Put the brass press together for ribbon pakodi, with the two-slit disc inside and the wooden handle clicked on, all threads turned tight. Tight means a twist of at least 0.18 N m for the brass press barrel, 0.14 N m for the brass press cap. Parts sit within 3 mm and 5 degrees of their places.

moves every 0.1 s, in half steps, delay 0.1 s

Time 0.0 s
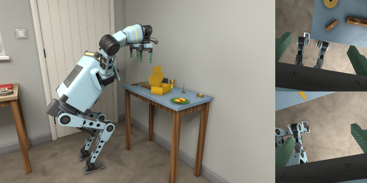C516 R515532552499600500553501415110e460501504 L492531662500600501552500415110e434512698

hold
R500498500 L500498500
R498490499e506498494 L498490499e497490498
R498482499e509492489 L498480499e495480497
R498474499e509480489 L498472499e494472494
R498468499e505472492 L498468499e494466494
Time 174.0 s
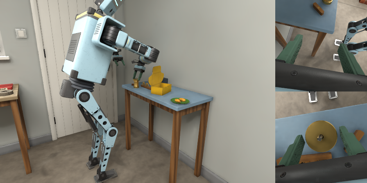C516 R496577625471593477437500578069e528518562 L456552692543564437418500443070e360507703

R500504500510480488500
R502506501519462481500
R502504501525440480500
R502500501528424482500
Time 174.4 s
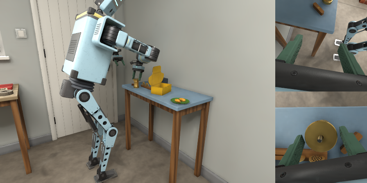C516 R497578625488598483418500557069e529516561 L456552692543564437418500443070e360507703

R502500501530416486500
R501498503530416491500e521480475
R499498502518416498500
R499500502506420502500
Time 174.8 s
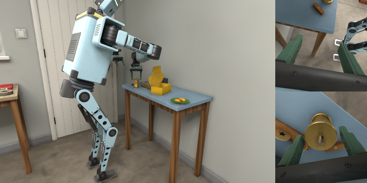C516 R497578625501600500400501496069e533512558 L456552692544564437418500443070e360507703

R500502500500436500500
R502500501500454500460
R500500500499476502460
R500500500499494502460
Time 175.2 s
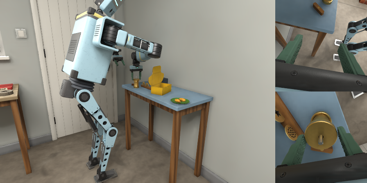C516 R497578625500600500408500460058e533511558 L456552692543564437418500443070e360507703

R500500500500500500490
R500500500500502500490
R500500500500502500490
hold
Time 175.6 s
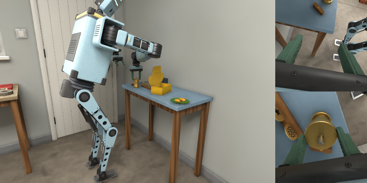C516 R497578625500600500408501461058e533511558 L456552692543564437418500443070e360507703

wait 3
R500502500500524500500
R500506500500552500500
R500506500500580500500
R499506497500602500500
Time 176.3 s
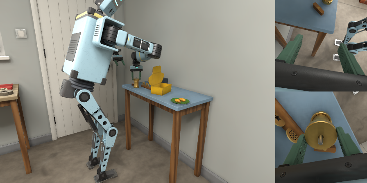C516 R497578625501600500401501486058e532513557 L456552692544564437418500443070e360506703

R498506499500614500500e494524494
R498506499499616502500
R498508499500614500500
R498508499500614500500
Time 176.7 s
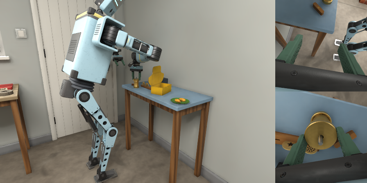C516 R497578625501600500424500565058e531518556 L456553692543564437418500443070e360507703

R497508498500616500500
R497508498500616500500
R496508499499614502500
R496508499499614502500e484530495
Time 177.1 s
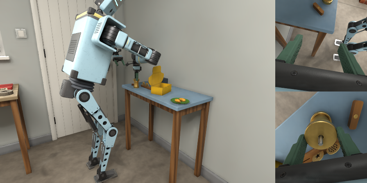C516 R497578625501600500502500600058e528525554 L456552692543564437418500443070e360507703

R498508499500614500500e484528495
R498508499498616499500
R498508499498616499500
R500510500500616500500
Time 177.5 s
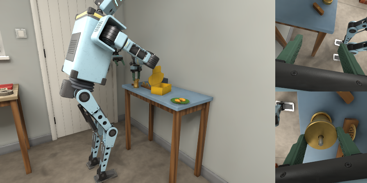C516 R497578625501600500570499571058e526530553 L456552692543564437418500443070e360507703

R500510500500614500500
R500510500498614499500
R500510500498616499500
R501510498498616499500
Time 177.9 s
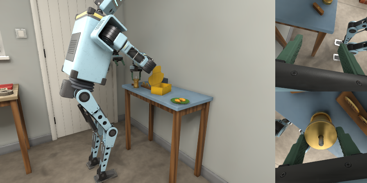C516 R497578625500600500598500482058e518540552 L456552692544564437418500443070e360507703

R501510498499614497500e467536495
R501510498499616497500e466534497
R502512497498616499500
R502512497497616498500
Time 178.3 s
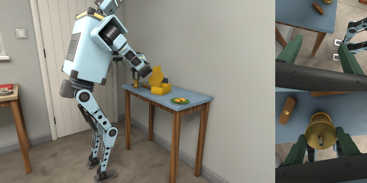C516 R496578626500600501549501413058e510547552 L456553692543564437418500443070e360507703

R502512497497616498500e454532501
R502512494497616498500e471520500
R502512494497614498500e488508500
R502512494497610498500e497504498
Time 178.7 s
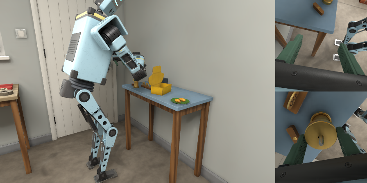C516 R497578626500600502464502407058e504552553 L456553692544564437418500443070e360507703

R502512494496592499500e498502499
R502512494496566499512e498502499
R500512493496536499500e499502497
hold
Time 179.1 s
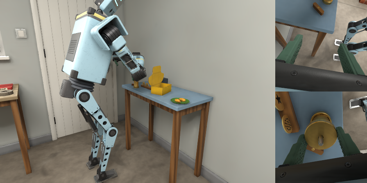C516 R497579626500600501418501443065e504552552 L456553692543564437418500443070e360507703

hold
hold
hold
hold
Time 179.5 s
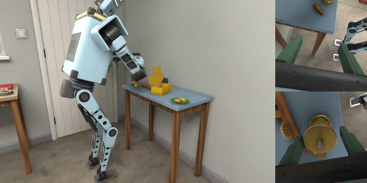C516 R497579625500600500417500445070e504552553 L456552692544564437418500443070e360507703

R500498500500476500500
R502496501500448500500e530480498
R502496504502420501500e570444498
R502496504502398501500e602406502
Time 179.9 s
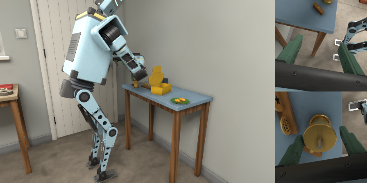C516 R497579626501600500435501424070e512546552 L456552692544564437418500443070e360507703

R503496499501388503500e585408505
R501498498498386503500
R500498500499386502500
R499500502501386503500e524464506
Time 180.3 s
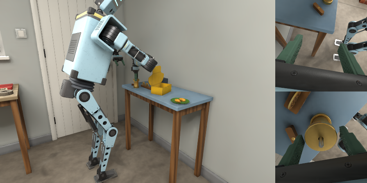C516 R497579625501600500503500400070e523533553 L456552692543564437418500443070e360506703

R500500500501386503500
R502500501500386500500
R499498502500386500500
R499498502501386503500
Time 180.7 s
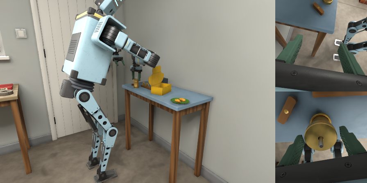C516 R497579625501600500579499438070e528526554 L456552692543564437418500443070e360507703

R500500500499386502500e516466505
R502500501500386500500
R500498500502386501500
R500500500500386500500
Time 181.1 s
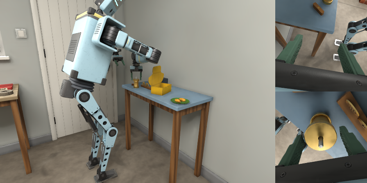C516 R497579625500600500595500531070e531518556 L456552692543564437418500443070e360507703

R500500500500386500500
R499500502500384500500e506470509
R499500502500384500500
R500498500500386500500
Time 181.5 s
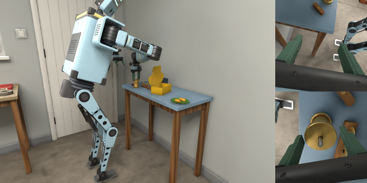C516 R497579625501600500537500593070e533512558 L456552692544564437418500443070e360506703

R500500500500386500500
R502500501500386500500
R500500500499386502500e505474508
R500498500500386500500
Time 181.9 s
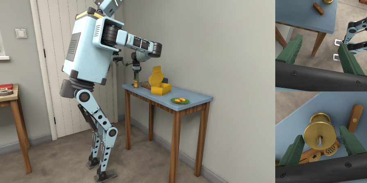C516 R497579625500600500452500588070e533507559 L456553692543564437418500443070e360507703

R499498502500386500500
R499500502500386500500
R500500500500386500500
R500500500500388500500e501480506
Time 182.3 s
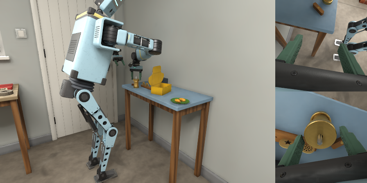C516 R497579625501600500402501520070e534503561 L456552692543564437418500443070e360507703

R500500500500408500500
R500500500500436500460
R500502500499466502460
R500500500500490500460
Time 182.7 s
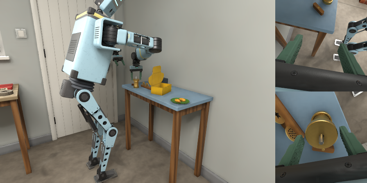C516 R497579625501600500408500460063e534501562 L456552692543564437418500443070e360507703

R502500501500500500460
R502500501500500500490
R500500500500500500490
R500500500500500500490
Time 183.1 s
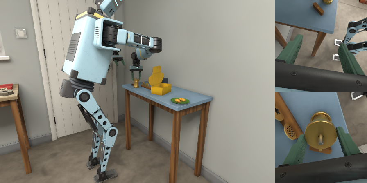C516 R497579625500600500409500458059e534501562 L456552692543564437418500443070e360507703

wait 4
R500502500500526500500
R500504500500554500500
R500506500500580500500e501510496
R500506500500602500500
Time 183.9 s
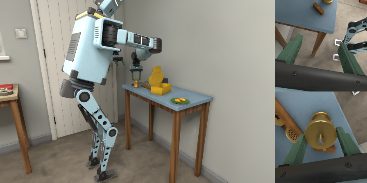C516 R497579625500600500401500485059e534502561 L456552692543564437418500443070e360507703

R498506499500612500500
R498506499500614500500 L500498500501500498500
R498506499500616500500e499520494 L494492491505504492500
R497506498500616500500 L488488478515510481500
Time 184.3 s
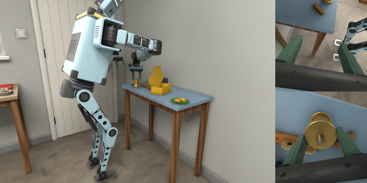C516 R497579625500600500423500564059e534507559 L456552692544564437417502444070e358505703

R496506499500614500500 L484492454527518465500
R496506499500614500500 L481498430540526450500
R497506501502616501500e495524492 L487514410553532441500
R501506498500614500500 L497526402558534440503
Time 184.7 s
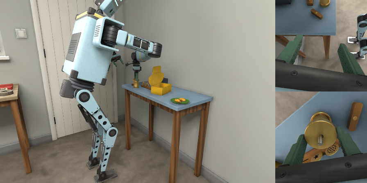C516 R497579625501600500499500600059e533512558 L452551680554563445416539462070e349491701

R500506500500598500500 L504528417552530450500
R500506500500584500500 L510524437541522462500
R500506500500580500500 L510522447537518469500
R502508501500584500500e493518496 L512520455531514475500
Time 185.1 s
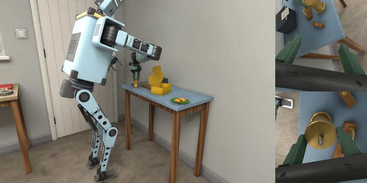C516 R497579625500600500565500576059e532516556 L453557663567560455433574500073e348492700

R502508501500588500500e493518496 L511518464526512481500
R502508501500592500500e492522495 L511516469525512483500
R502508501500596500500e492526495 L511516469525510483500
R503508499500596500500 L512518467526510481503
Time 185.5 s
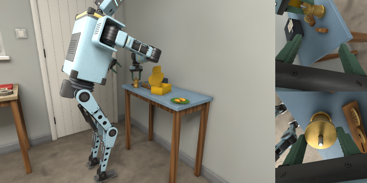C516 R496579625500600500598500518059e530520555 L455561654572557460447582522073e349501699

R501508498498596499500 L517524459533514479500e491586470
R501508498498596499500 L522528452542516475500e487610451
R502508497498596499500 L528536446553516473500e493626434
R502508497498600499500 L539544437566520469500e504636417
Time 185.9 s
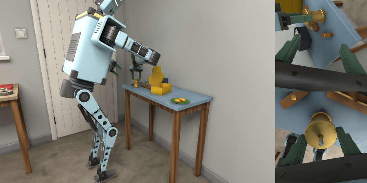C516 R496579626500600500590500456059e529524555 L458565646577554466463582544076e347516693

R502508497498604499500 L549550432574522467500e517634401
R503510495498608499500 L561556432582522465503e531624394
R503510495498612499500 L566560443585520469500e541604400
R501510496498614499500 L567556463580518476500e546578418
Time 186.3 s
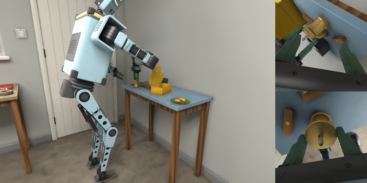C516 R497579626500600501523501403059e524532553 L470578630588545483494544589079e353550667

R501510496498616499500 L558548480567514481500
R499510494497616501500 L538536496545508489500
R499510494497606501500 L519522503525504495500
R496510495497582501500e478526497 L508508503509502497500
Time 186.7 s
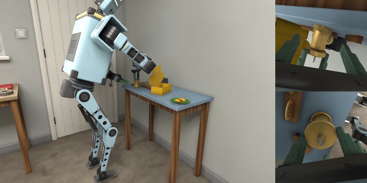C516 R497578626501600501440501420059e518540552 L481588626592538495505502600079e359558658

R496510495497552501511
R496510495497524501500
hold
hold
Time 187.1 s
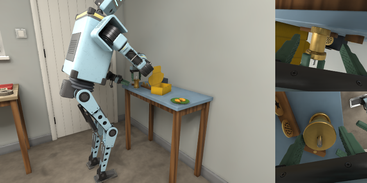C516 R497580625501600500418500443070e516543552 L481588626593537495506500600079e359558657

hold
hold
R502500501502478501500 L504502501
R502498501502452501500 L513504499
R500496500500426500500 L527508499
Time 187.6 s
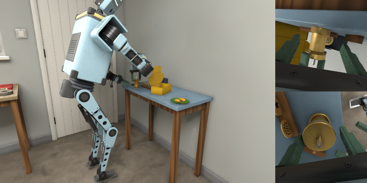C516 R497580625500600500425500434070e517541552 L482588626593537495506500600079e360559657

R499498502500406500500e527466506 L538510501
R501498503501398503500 L544512498
R502498501499398502500 L547512497
R500498500499396502500 L544512498
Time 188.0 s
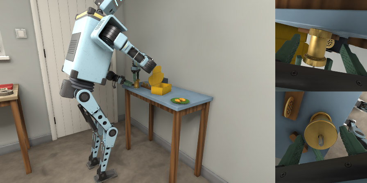C516 R497579625500600500486500401070e523534553 L491591626593537495506500600079e370562656

R500498500502396501500e523466505 L537512498
R500500500502396501500 L532510499
R500500500500396500500 L527508499
R500498500499396502500 L519506500
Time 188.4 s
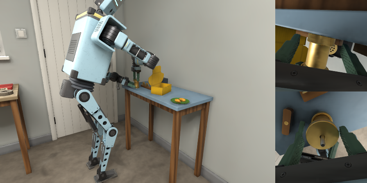C516 R497579625501600500562500421070e527527554 L499593625593537495506500600079e377564655

R502498501499396502500 L510504499
R501500503500398500500e515468507
R499500502500400500500
R500500500500418500500 L500500500
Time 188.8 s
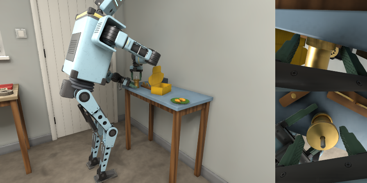C516 R497579625501600500599499488070e530521555 L501594625593537495506500600079e378565655

R498500499500442500460 L500500500500500500460
R500500500500468500460 L500500500500500500460
R500500500499490502460 L500500500500500500460
R500500500500500500490 L500500500500500500460
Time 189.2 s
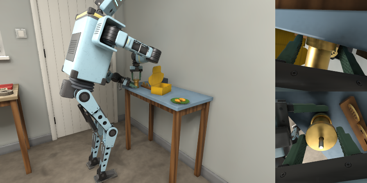C516 R497579625500600500597500525059e531519556 L501594625593537495506500600055e378565655

R500500500500502500490 L501500503500500500490
R500500500500500500490 L501500503500500500490
R500500500500500500500 L499500502500500500490
hold
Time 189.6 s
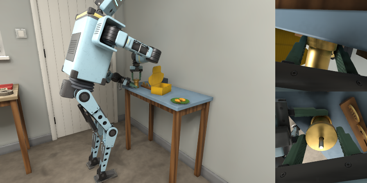C516 R497579625500600500597500525059e531519556 L501594625593537494506500600053e378564655

hold
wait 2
R498500499500522500500
R499500497500548500500
R499500497500576500500
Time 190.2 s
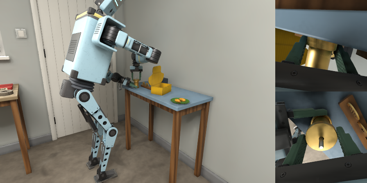C516 R497579625501600500600499508059e530521555 L501594625593537494506500600053e378564655

R499502497500596500500e492520495
R498502499500604500500 L502500501499498502500
R498502499500606500500
R498502499500606500500
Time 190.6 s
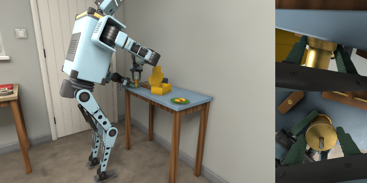C516 R497579625501600500578500437059e528526554 L501594625593538495506500600053e378564655

R497502498499604502500e484528495
R497502498499590502500
R497502498500574500500
R496502499500558500500
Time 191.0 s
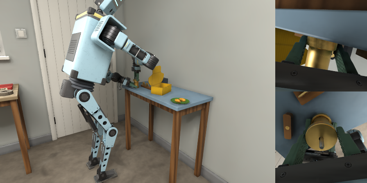C516 R497579625501600501520500402059e525532553 L501593625593538495506500600053e378564655

R496504499499546502500
R496504499499536502500
R496504499499526502500
R496504499499514502500
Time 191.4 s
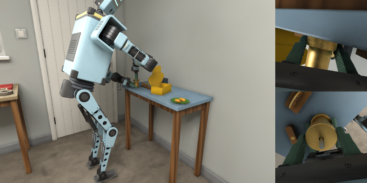C516 R497579625501600501492501400059e523534552 L501593625592538495505501600053e378564655

hold
hold
R496504499499516502500e499500502
R496504499499534502500
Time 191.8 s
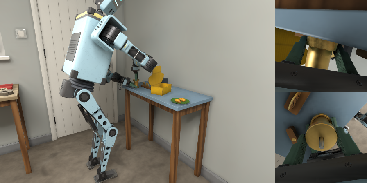C516 R497579625501600501485501401059e523535552 L501594625592538495505501600053e378564655

R496504499499552502500
R496504499497564501500
R496504499498562499500
R496504499499552502500
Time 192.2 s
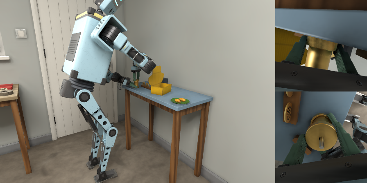C516 R497579625501600500445501416059e519539552 L501593625592538495506501600053e378564655

R497504501499542502500
R497504501499534502500e492508502
R496504502499526502500
R497504501499518502500
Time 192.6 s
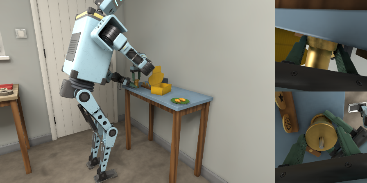C516 R497579625501600500426501433059e518541552 L501594625592538494506501600053e378564656

R497504501499510502500
hold
L502500501
hold
R500500500500500500500
hold
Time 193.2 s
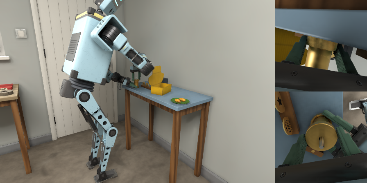C516 R497579625501600501424501436059e517541552 L501594625592538494506501600053e378564656

hold
hold
R500500500500500500511
hold
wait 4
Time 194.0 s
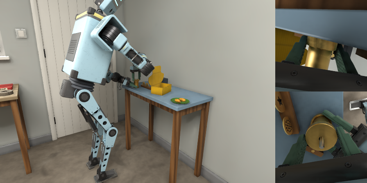C516 R497579625501600501424501435059e517541551 L501594625592538495505500600053e378564656

hold
hold
hold
R499502502499484502500
R496504502499458502500
